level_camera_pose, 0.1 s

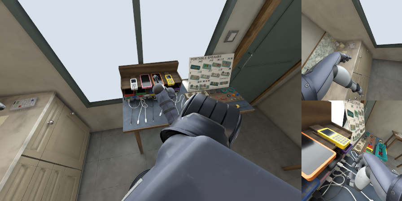R 126 601 561, -8 94 33, 94 -4 33, 8, tips 17 31 106, 18 64 108, 7 44 73, -10 41 64, -22 40 58. L -479 236 214, 0 100 0, 79 0 -61, 96, tips 15 12 123, 21 -106 124, 4 -106 125, -13 -107 122, -28 -104 102. Base. Head -53 50. Camera 690, 0 76 65, 100 0 0
R531650390492594533594496533008t500500500i500500500m500500500r500500500l500500500 L380559304500600500579500439096t500500500i500500500m500500500r500500500l500500500 B500500500 E500500

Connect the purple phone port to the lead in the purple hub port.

R532650386482594529580496560009r500500501l501500501 L380559303500600500579500439096
